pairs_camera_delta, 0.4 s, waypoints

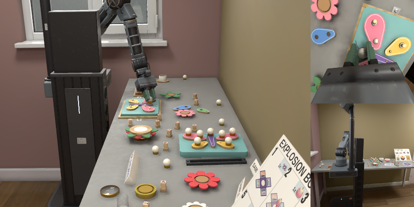R -25 -29 1889, 30 92 -27, -89 16 -44, 23. Base. Camera 612, -2 -95 -30

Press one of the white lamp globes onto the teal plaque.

position x=+1 y=+14 z=+3 grip=-9 | base forward=+0 left=+0 turn_left=+0.0
